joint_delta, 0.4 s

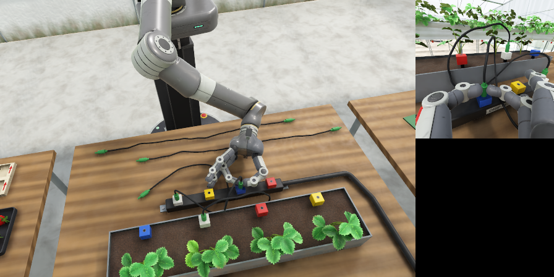R joints 20 95 47 99 57 -130 93, 721 47 888, 85 -50 -17, -50 -86 -1, 6, tips 0 -16 158, 30 94 177, 0 13 160, -30 94 177. Torso joints 873. Base. Camera 1091 -137 1621, -61 15 -78, 30 95 -5

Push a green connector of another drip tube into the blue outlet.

R500501500500500501500517t500490500i500515492m500510499r500514492 B500500500
